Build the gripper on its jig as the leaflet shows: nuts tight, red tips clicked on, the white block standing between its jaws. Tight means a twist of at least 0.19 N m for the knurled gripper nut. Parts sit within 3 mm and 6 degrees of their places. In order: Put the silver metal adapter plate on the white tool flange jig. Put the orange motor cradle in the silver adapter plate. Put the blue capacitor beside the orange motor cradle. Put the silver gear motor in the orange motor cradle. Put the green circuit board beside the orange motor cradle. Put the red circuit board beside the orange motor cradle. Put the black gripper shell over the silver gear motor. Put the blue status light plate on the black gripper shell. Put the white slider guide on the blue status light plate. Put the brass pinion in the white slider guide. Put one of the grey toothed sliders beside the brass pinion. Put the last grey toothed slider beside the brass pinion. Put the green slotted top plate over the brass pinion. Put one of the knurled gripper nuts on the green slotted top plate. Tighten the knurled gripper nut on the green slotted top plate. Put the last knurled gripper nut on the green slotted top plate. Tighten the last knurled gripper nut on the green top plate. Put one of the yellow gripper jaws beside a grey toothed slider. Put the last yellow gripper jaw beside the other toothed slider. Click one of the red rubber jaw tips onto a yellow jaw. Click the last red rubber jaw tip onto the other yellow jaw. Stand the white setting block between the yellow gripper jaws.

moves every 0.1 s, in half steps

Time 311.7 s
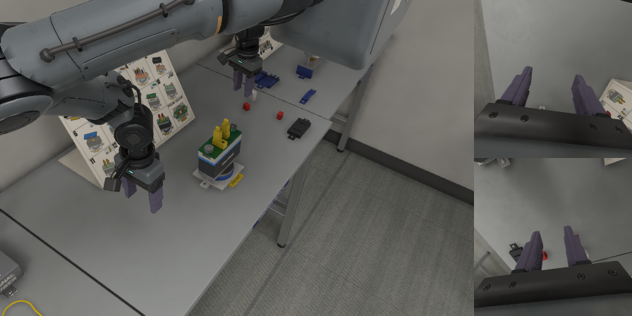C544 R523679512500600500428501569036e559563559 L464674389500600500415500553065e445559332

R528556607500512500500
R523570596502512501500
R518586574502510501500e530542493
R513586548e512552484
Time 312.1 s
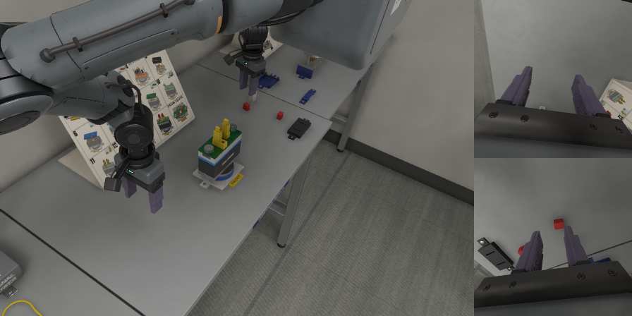C544 R528694533500600500434500575036e570568560 L465674389500600500415500553065e445559332

R507572523500502500500
R499546509
R499522502
hold
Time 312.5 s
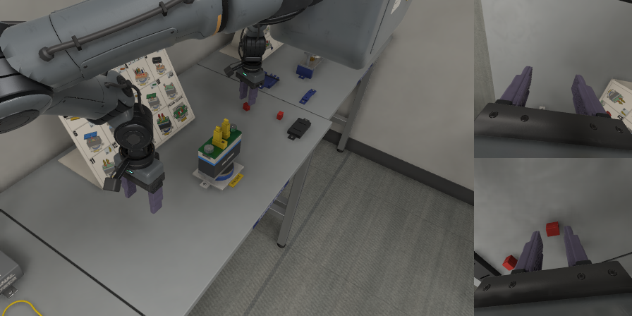C544 R529705537501600500434501576036e568575557 L464674389500600500415500553065e445559332

hold
hold
R498518499
R498536499
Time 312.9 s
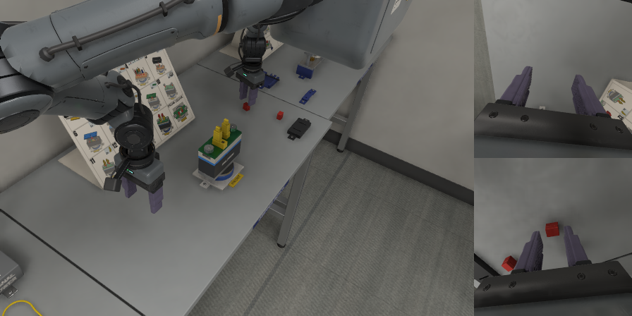C544 R529707537500600500435500576036e568576556 L465674389500600500415500553065e445559332

R500538496
R501528498
R500514500
hold
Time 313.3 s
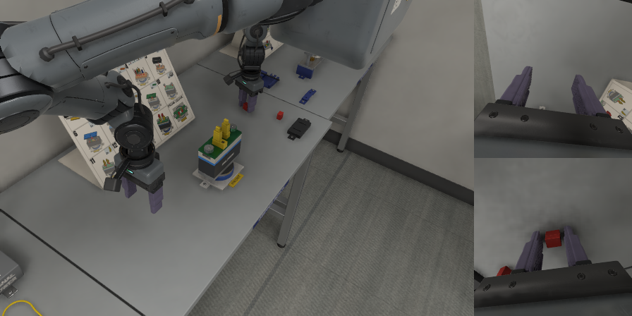C544 R529713536500600500435500576036e566580554 L464674389500600500415500553065e445559332

hold
hold
R502500501500500500476
hold
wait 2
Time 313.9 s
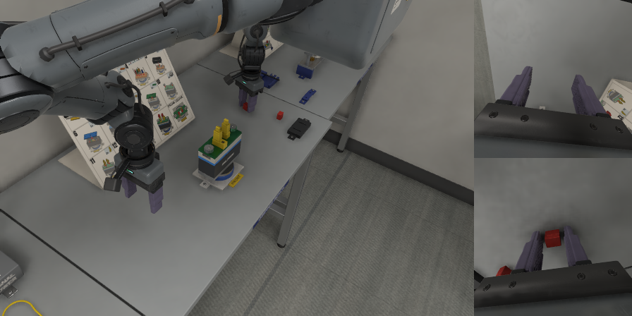C544 R529713536500600500434500576035e566580554 L464674389500600500415500553065e445559332

hold
hold
hold
hold
R498490499
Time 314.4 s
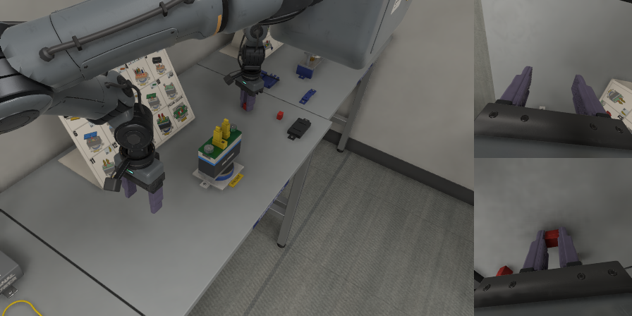C544 R529713536500600500435500576020e566580554 L464674389500600500415500553065e445559332

R498474499
R497448493
R494420480500498500500
R487406457500494500500
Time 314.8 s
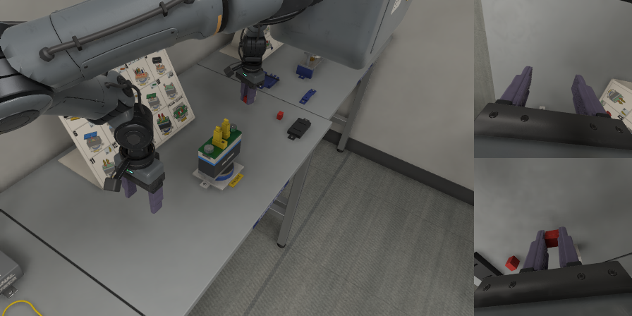C544 R528701534500600500434500575020e569573558 L465674389500600500415500553065e445559332

R479408431500492500500
R475420412500490500500
R470436399498488499500e446490492
R469446391498488499500e425502480
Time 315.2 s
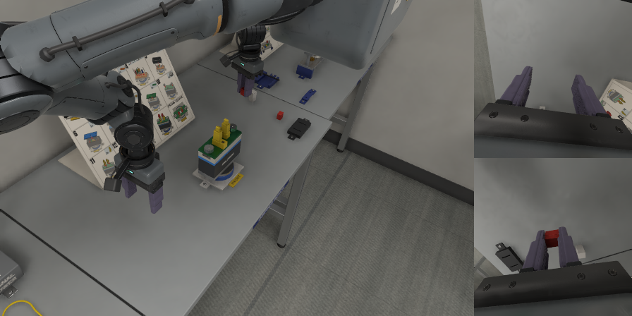C544 R523684516500600500429500570020e564568559 L465674389500600500415500553065e445559332

R469452387501488498500e415510471
R467454386500488500500e407510461
R466454387500488500500
R468454388500488500500
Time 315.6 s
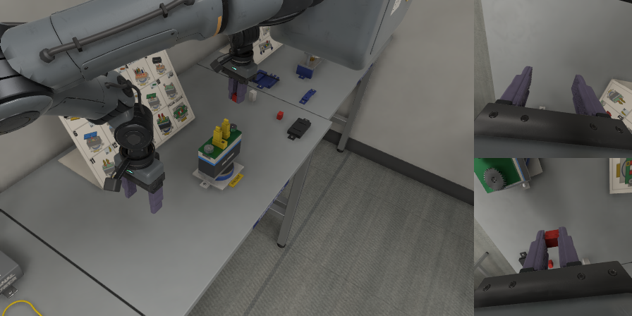C544 R516673492500600500422500563020e545569551 L464674389500600500415500553065e445559332

R468454388500488500500
R469454387501490498500e390484420
R467454386499490497500e381456403
R468462396500490500500e400456403
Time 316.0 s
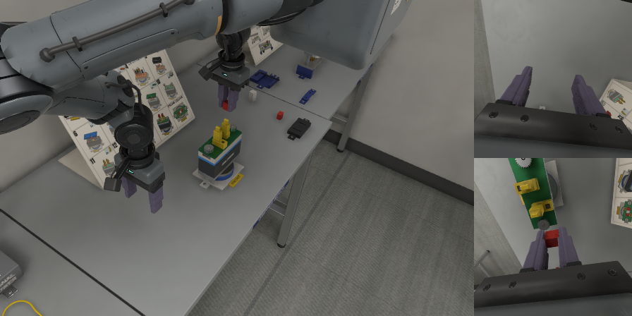C544 R508663467500600500417500556020e521566533 L464674389500600500415500553065e445559332

R474476409500494500500e429474414
R483498433498496499500e452480430
R489522460e472490454
R495526485
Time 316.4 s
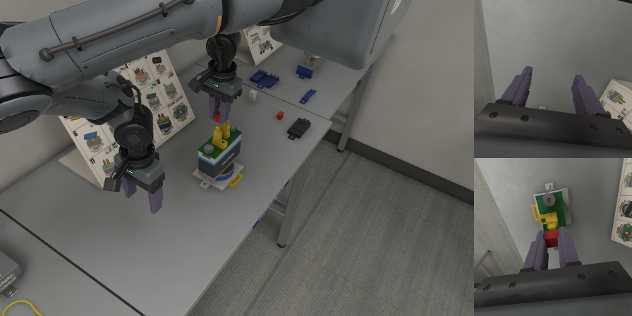C544 R504662452500600500415500553020e509561517 L464674389500600500415500553065e445559332

R500514496
hold
hold
hold
R500502500502502501500
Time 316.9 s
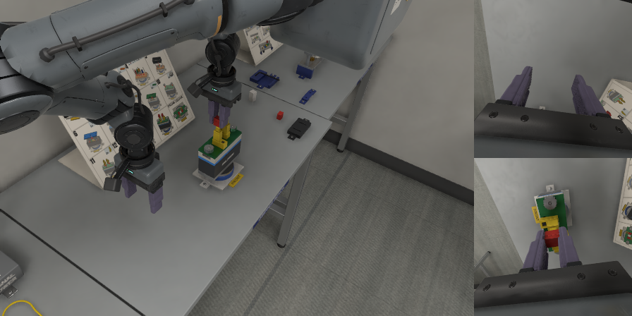C544 R504664451500600500415500553021e509562517 L464674389500600500415500553065e445559332

R501504503
R501506503500502500500
R499508502500502500500
R500508500
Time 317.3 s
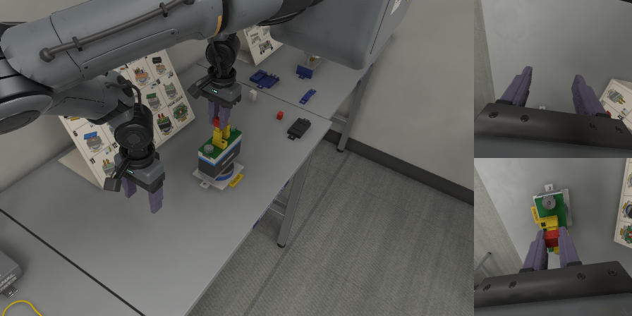C544 R504665451500600500416500555021e509563517 L464674389500600500415500553065e445559332

R501508498
R500510500
R500510500
R501510498
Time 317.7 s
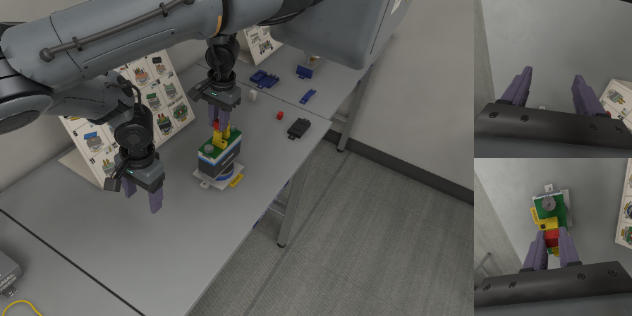C544 R504667451500600500416500555021e509564516 L464674389500600500415500553065e445559332

R500510500
R500508500
R500508500
R500510500
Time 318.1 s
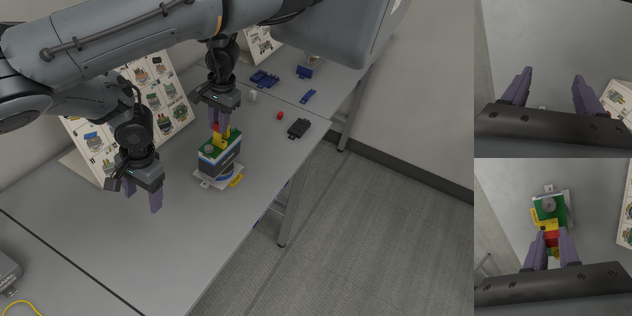C544 R504669451500600500416500555021e509565516 L464674389500600500415500553065e445559332

R502514501
hold
R500508500
R500506500
R500502500
R500500500
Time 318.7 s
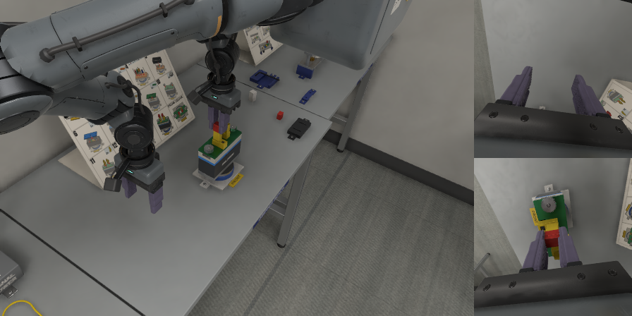C544 R504669451500600500416500555021e509565516 L464674389500600500415500553065e445559332

hold
hold
R500500500500500500515
hold
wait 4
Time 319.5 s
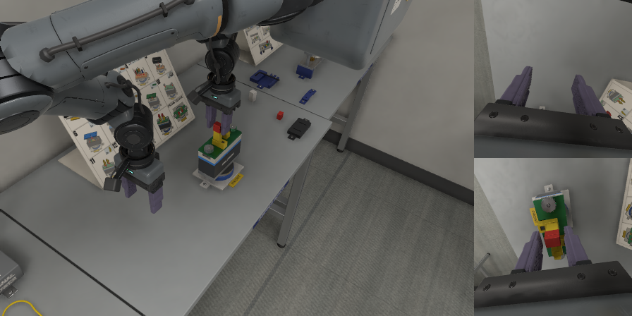C544 R504669451500600500416500555036e509565516 L464674389500600500415500553065e445559332

R503488502
R506468506
R513464520500504500500
R527476540500510500500
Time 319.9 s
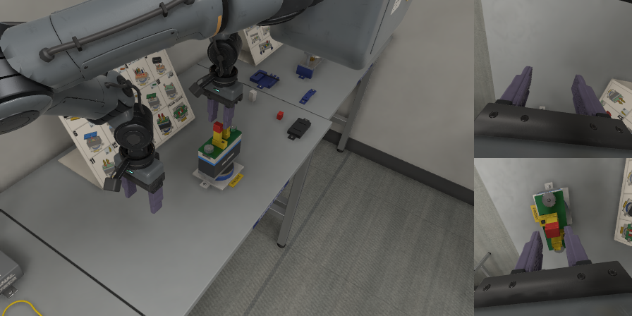C544 R506664453500600500417500556036e510562519 L464674389500600500415500553065e445559332

R544498562500524500500
R558526578500540500500
R564542587500550500500
R566546588500556500500
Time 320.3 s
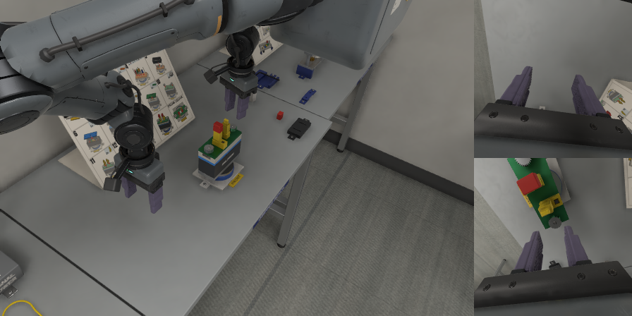C544 R517668469500600500435499576036e522565535 L464674389500600500415500553065e445559332

R566546590500558500500
R565546589500558500500
R565546589500558500500e636526573
R566548588500558500500e654526562
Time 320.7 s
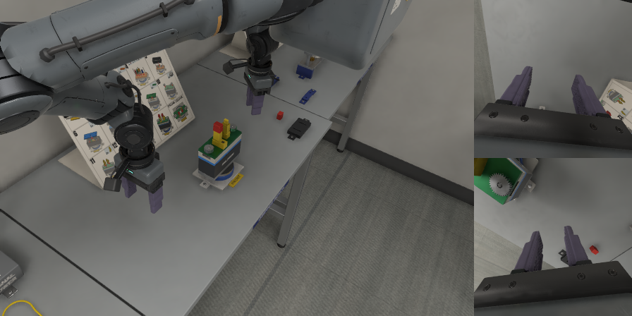C544 R531678489500600500475500597036e547570552 L464674389500600500415500553065e445559332

R566548590500558500500e656516547
R565546592500558500500
R565546592500558500500
R563546588500558500500
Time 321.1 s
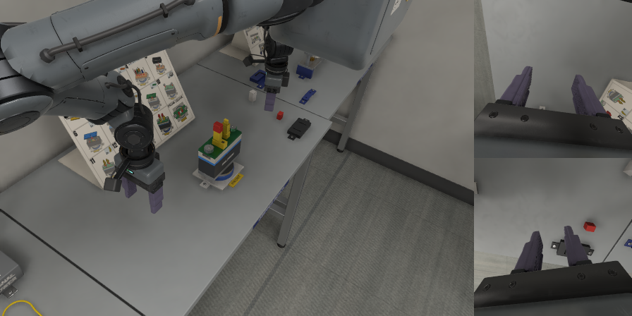C544 R546688509501600500520500598036e578571559 L465674389500600500415500553065e445559332

R562550583500552500500e597496499
R556556577499538502500
R542556557499524502500
R519550530502512501500
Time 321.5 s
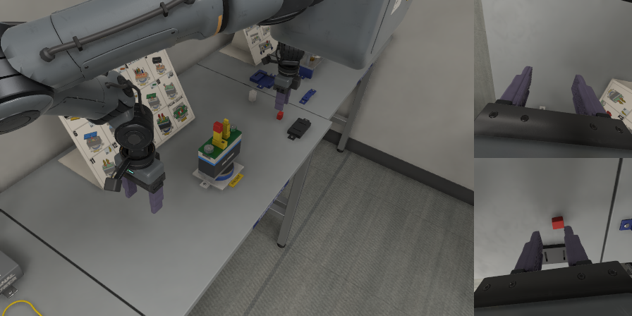C544 R559700525501600500548500587036e593571559 L465674389500600500415500553065e445559332

R505536510
hold
R502502501
hold
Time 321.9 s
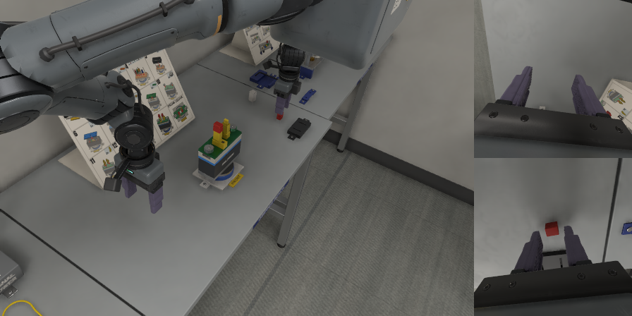C544 R559705527500600500550499587036e592573558 L465674389500600500415500553065e445559332

hold
R498520499500498500500
R498538499
R499536497
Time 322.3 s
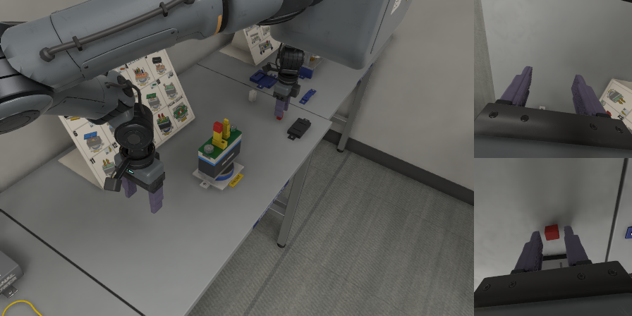C544 R559709527500600500549499587036e590576557 L464674389500600500415500553065e445559332

R500526500
R501514503
hold
hold
R500500500500500500476
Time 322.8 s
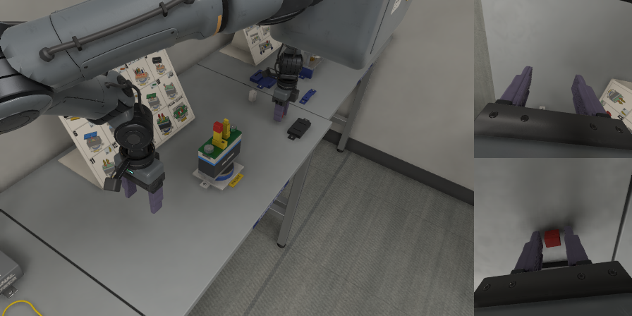C544 R559713527500600500549499587036e589579556 L464674389500600500415500553065e445559332

hold
hold
hold
hold
hold
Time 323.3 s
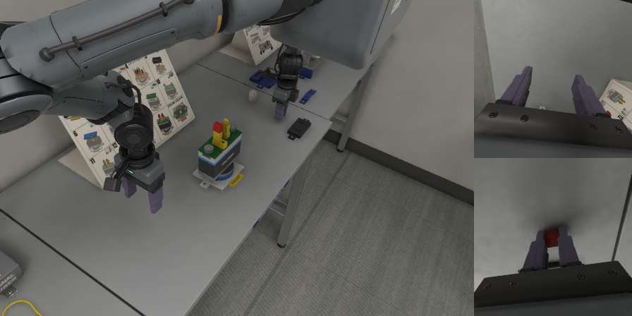C544 R559713527500600500549499587021e589579556 L464674389500600500415500553065e445559332

R500496500
R498484499
R497468498500498500500
R491444488500494500500
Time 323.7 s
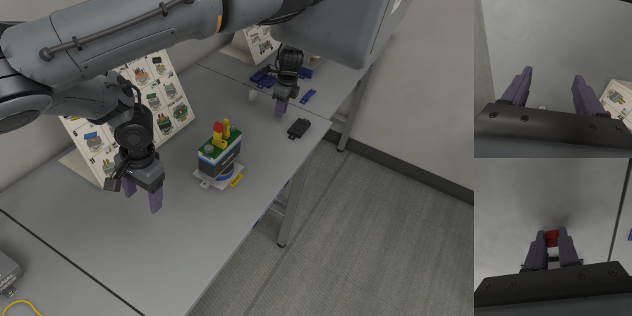C544 R559707526500600501548499588021e590576557 L464674389500600500415500553065e445559332

R482424475500484500500
R469420455498468499500e489468514
R455426437498452499500
R441438424500442500500
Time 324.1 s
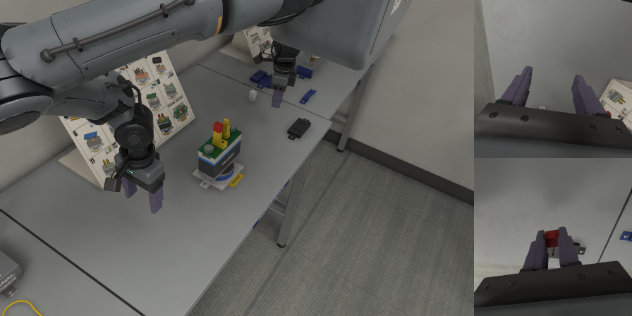C544 R551691515500600500522500598021e589570560 L464674389500600500415500553065e445559332

R439448415501440498500
R436452413501440498500
R435454415500440500500e382512479
R438456414500440500500
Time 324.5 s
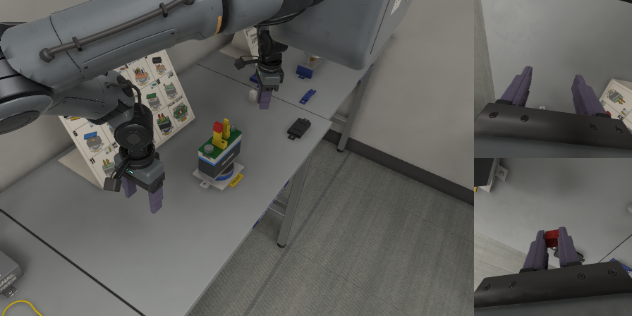C544 R536680496500600500476500597021e567573557 L464674389500600500415500553065e445559332

R438454414500438500500
R438454414501440498500
R438454414501440498500
R438454414500440500500
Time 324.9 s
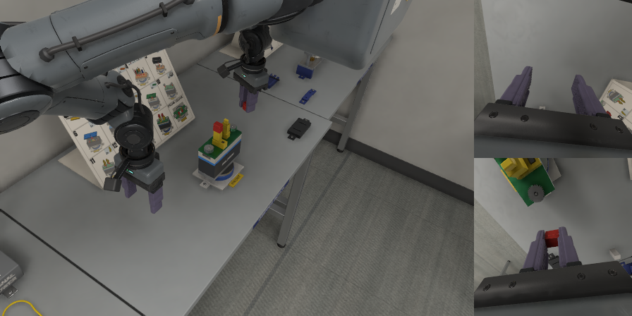C544 R522670477500600501434499575021e540574546 L464674389500600500415500553065e445559332

R439454415498444499500e386464425
R444460423500458500500e396452424
R452470437500474500500e420452432
R469492455498488499500e447464449
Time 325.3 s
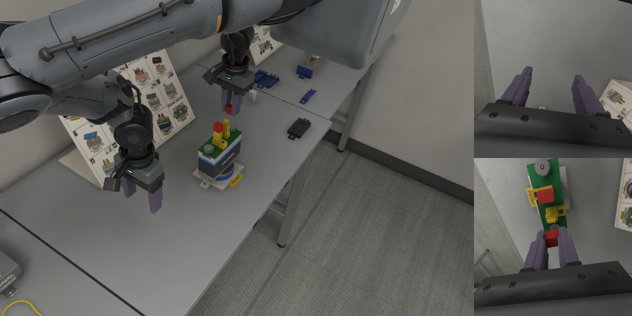C544 R511662462500600500416499554021e518565530 L464674389500600500415500553065e445559332

R481510474500496500500
R492510490
hold
R500500500
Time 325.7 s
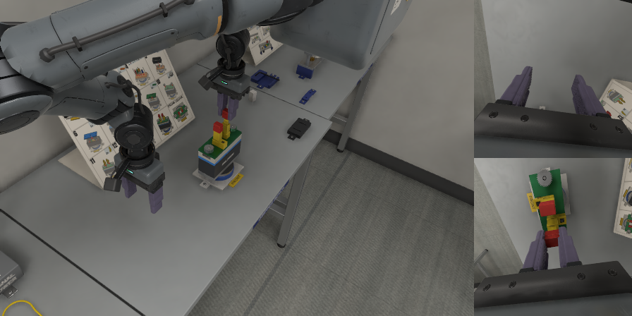C544 R509664460500600501416499554021e514563526 L465674389500600500415500553065e445559332

hold
hold
R500502500498502499500
R499506502498504499500
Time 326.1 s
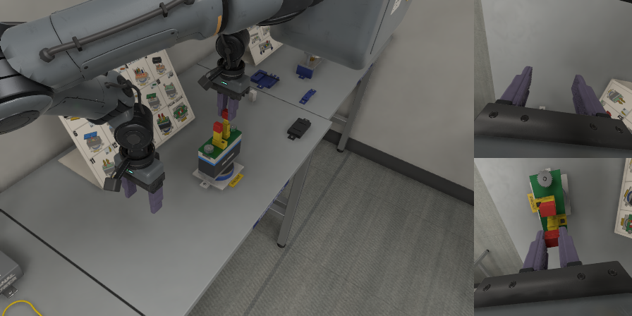C544 R509664460500600500416500554021e514564526 L464674389500600500415500553065e445559332

R499508502
R500508500500502500500
R501508498
R500510500
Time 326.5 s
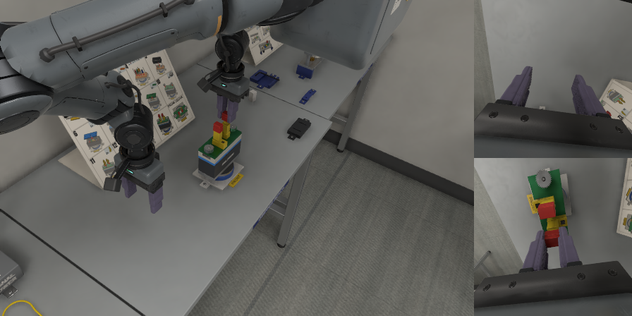C544 R509666459500600500417500556021e515565526 L464674389500600500415500553065e445559332

R500510500
R500508500
R500508500
R500510500
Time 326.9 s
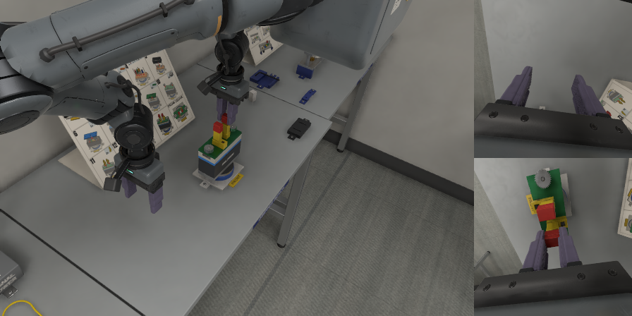C544 R509668460500600500417500556021e515566526 L464674389500600500415500553065e445559332

R500510500
R500510500
R500512500
R500514500
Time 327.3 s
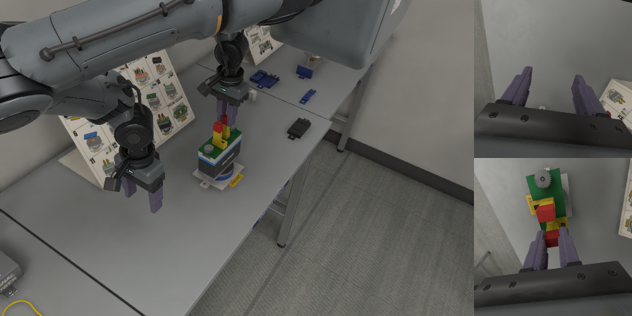C544 R509669460500600500417500556021e515567525 L464674389500600500415500553065e445559332

R500510500
R500506500
R500504500
R500500500
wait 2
R500500500500500500513
hold
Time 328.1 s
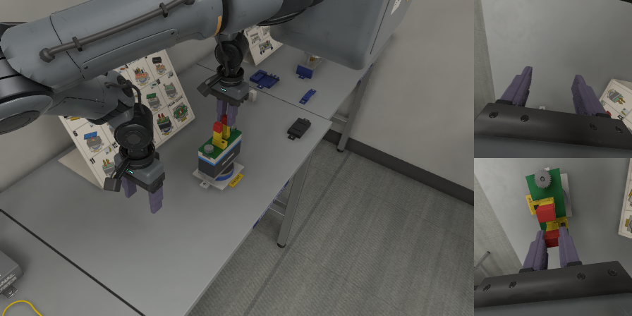C544 R509669460500600500417500556021e515567525 L464674389500600500415500553065e445559332

hold
hold
hold
hold
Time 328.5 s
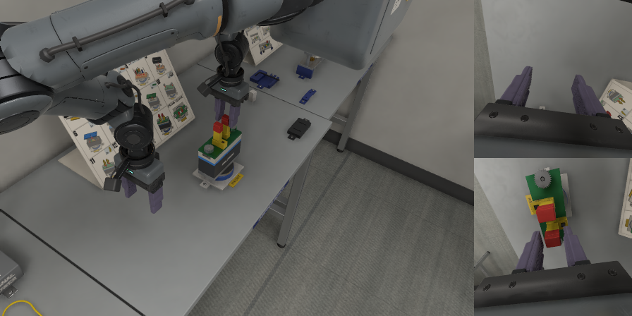C544 R509669460500600500417500556034e515567525 L464674389500600500415500553065e445559332

R501488503
R501468506
R505462522
R511474547
